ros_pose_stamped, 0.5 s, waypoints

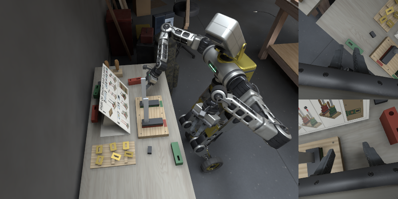R 480 -228 105, 58 -10 -80, -17 -99 0, 66. L 385 358 329, 40 14 -91, 34 -94 0, 24. Base. Camera 726 796 1102, -18 -65 -74, -96 28 -1
right_pose: {position: {x: 0.4803, y: -0.2284, z: 0.1052}, orientation: {x: 0.947, y: -0.081, z: 0.311, w: 0.027}}
right_gripper: {position: 0.0659}
left_pose: {position: {x: 0.3850, y: 0.3578, z: 0.3293}, orientation: {x: -0.962, y: -0.168, z: -0.213, w: 0.036}}
left_gripper: {position: 0.0239}
base: {forward: 0.0000, left: 0.0000, turn_left: 0.000}

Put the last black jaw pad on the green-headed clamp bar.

right_pose: {position: {x: 0.5750, y: -0.4023, z: 0.0914}, orientation: {x: 0.939, y: -0.082, z: 0.332, w: 0.031}}
left_pose: {position: {x: 0.3847, y: 0.3581, z: 0.3297}, orientation: {x: -0.962, y: -0.168, z: -0.213, w: 0.036}}
base: {forward: 0.0002, left: 0.0000, turn_left: 0.000}
